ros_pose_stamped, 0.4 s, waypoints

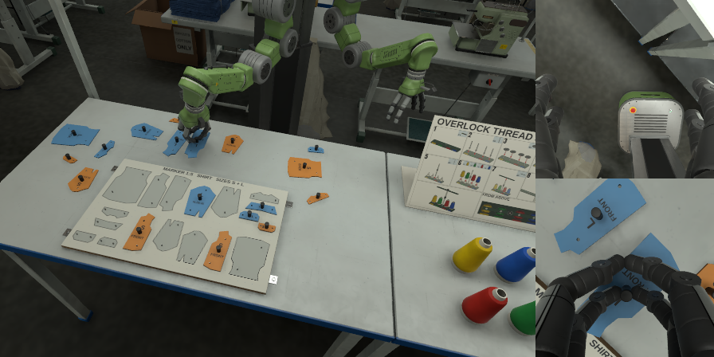R 173 -567 78, -28 -2 -96, -6 100 0, 0, tips 18 -7 146, 18 7 146, -18 13 147, -18 -11 147. L 467 195 85, 18 0 -98, 0 -100 0, 126, tips 18 74 147, 18 -74 147, -18 -74 147, -18 74 147. Base. Camera 1004 -854 826, -53 40 -75, 55 84 6
right_pose: {position: {x: 0.1727, y: -0.5672, z: 0.0776}, orientation: {x: 0.031, y: -0.990, z: 0.003, w: 0.140}}
right_gripper: {position: 0.0000}
right_thumb: {thumb_x: 0.0184, thumb_y: -0.0065, thumb_z: 0.1461}
right_index: {index_x: 0.0184, index_y: 0.0067, index_z: 0.1457}
right_middle: {middle_x: -0.0184, middle_y: 0.0132, middle_z: 0.1470}
right_ring: {ring_x: -0.0184, ring_y: -0.0106, ring_z: 0.1472}
left_pose: {position: {x: 0.4669, y: 0.1950, z: 0.0851}, orientation: {x: 0.996, y: -0.002, z: 0.089, w: 0.002}}
left_gripper: {position: 0.1261}
left_thumb: {thumb_x: 0.0184, thumb_y: 0.0740, thumb_z: 0.1466}
left_index: {index_x: 0.0184, index_y: -0.0741, index_z: 0.1465}
left_middle: {middle_x: -0.0184, middle_y: -0.0741, middle_z: 0.1465}
left_ring: {ring_x: -0.0184, ring_y: 0.0741, ring_z: 0.1465}
base: {forward: 0.0000, left: 0.0000, turn_left: 0.000}

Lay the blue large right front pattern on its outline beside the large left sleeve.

right_pose: {position: {x: 0.2815, y: -0.6826, z: 0.0743}, orientation: {x: 0.003, y: -0.990, z: 0.003, w: 0.139}}
right_thumb: {thumb_x: 0.0184, thumb_y: -0.0046, thumb_z: 0.1455}
right_index: {index_x: 0.0184, index_y: 0.0040, index_z: 0.1448}
right_middle: {middle_x: -0.0184, middle_y: 0.0065, middle_z: 0.1446}
right_ring: {ring_x: -0.0184, ring_y: -0.0041, ring_z: 0.1447}
left_pose: {position: {x: 0.4673, y: 0.1944, z: 0.0850}, orientation: {x: 0.996, y: -0.002, z: 0.089, w: 0.002}}
base: {forward: 0.0001, left: 0.0000, turn_left: 0.000}
